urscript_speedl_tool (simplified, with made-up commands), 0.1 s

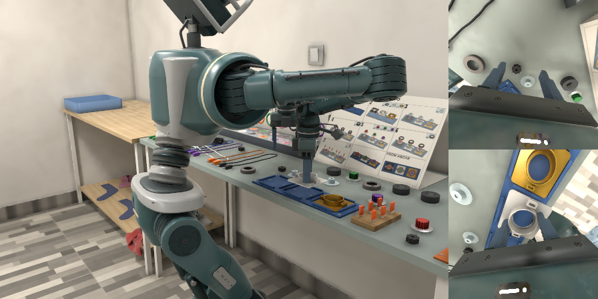R 236 386 1098, 1 100 0, -27 0 -96, 55. L 215 367 1379, 0 100 0, 99 0 -17, 68. Base. Camera 456, -1 26 96, 100 3 0

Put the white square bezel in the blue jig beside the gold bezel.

right: speedl(in_tool([-0.035, -0.047, 0.090, 0.00, 0.00, 0.00]), a=5)
right: rq_move(140)
left: speedl(in_tool([0.182, -0.167, 0.000, 0.00, 0.00, 0.00]), a=5)
left: rq_move(96)
set_base([0.000, 0.000, 0.00])
